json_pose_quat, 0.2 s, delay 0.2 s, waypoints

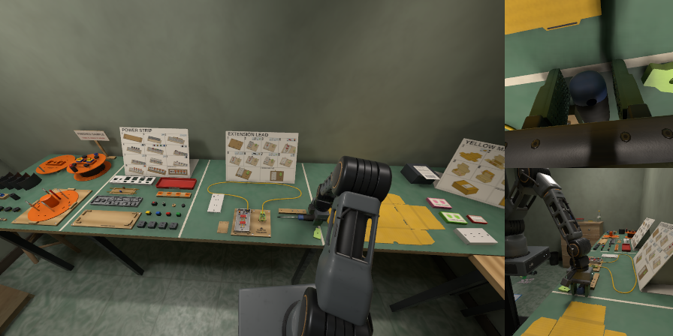R 470 -176 13, 0 0 -100, -99 12 0, 46. Base. Camera 24 162 745, 75 -4 -66, -6 -100 0
{"arm": {"position": [0.470, -0.176, 0.013], "rotation": [0.001, -0.664, 0.748, 0.001], "gripper": 0.046}, "base": [0.000, 0.000, 0.000]}

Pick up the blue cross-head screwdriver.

{"arm": {"position": [0.471, -0.176, 0.014], "rotation": [-0.002, -0.664, 0.748, 0.004], "gripper": 0.020}, "base": [0.000, 0.000, -0.001]}
